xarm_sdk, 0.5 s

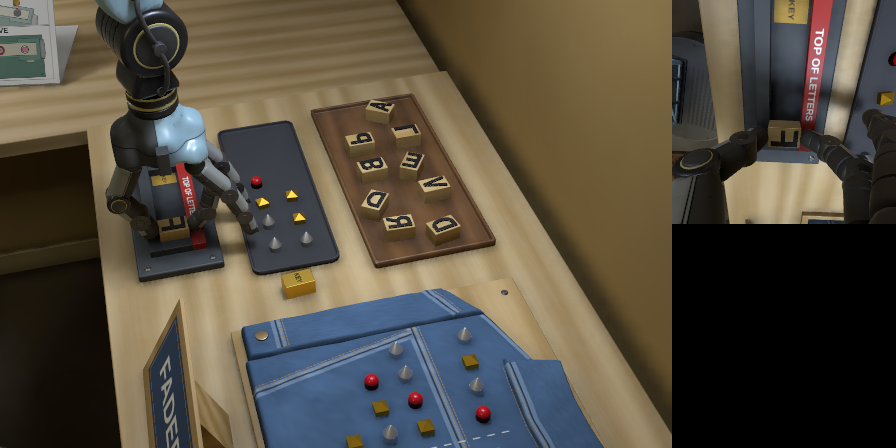R 434 228 22, 0 0 -100, 96 28 -1, 35, tips 0 -30 176, 30 96 176, 0 28 178, -30 96 176. Camera 709 -760 873, -5 76 -65, 100 4 -2
arm.set_servo_cartesian([433.7, 228.0, 21.8, -179.7, 0.1, 106.4])
arm.set_gripper_position(197)
arm.move_thumb(0.0, -30.4, 176.0)
arm.move_index(30.3, 96.0, 175.9)
arm.move_middle(0.0, 28.3, 178.2)
arm.move_ring(-30.3, 95.7, 175.7)

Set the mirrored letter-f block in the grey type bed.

arm.set_servo_cartesian([433.7, 228.0, 21.6, -179.6, 0.1, 106.5])
arm.set_gripper_position(271)
arm.move_thumb(0.0, -37.1, 176.0)
arm.move_index(30.3, 110.7, 167.9)
arm.move_middle(0.0, 36.1, 178.1)
arm.move_ring(-30.3, 109.7, 167.7)
